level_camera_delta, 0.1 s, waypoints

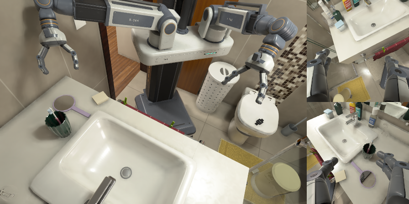R -323 512 529, 24 67 -70, -94 -2 -35, 93, tips 0 -58 146, 12 53 147, -12 53 147. L 381 485 445, -40 75 -53, -56 26 79, 126, tips 0 75 145, 12 -74 147, -12 -74 147. Camera 1662, 7 80 60, 100 -9 0

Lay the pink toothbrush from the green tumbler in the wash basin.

R513534457459510491479t500510500i500486500m500486500 L500500500
